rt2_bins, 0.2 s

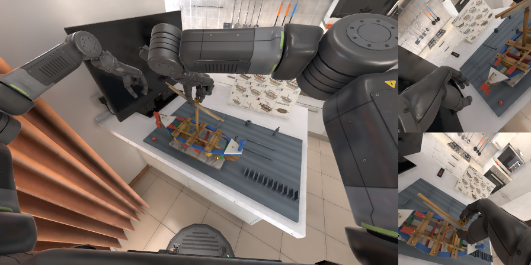R 482 36 1214, 8 -3 -100, 84 -53 8, 23, tips 15 25 124, 24 65 126, 6 60 125, -10 41 60, -22 40 54. L 586 295 1175, 0 0 -100, -75 66 0, 25, tips 15 -27 124, 24 -67 126, 7 -67 125, -10 -40 66, -21 -39 59. Base. Head 3 47. Camera 73 7 1486, 68 3 -73, 5 -100 0

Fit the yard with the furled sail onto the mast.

0 127 128 121 129 130 128 234 128 128 128 128 128 128 128 128 128 128 128 128 128 128 128 128 128 128 128 128 128 187 128 128 128 128 128 128 128 128 128 128 128 128 128 128 128 128 128 128 128 128
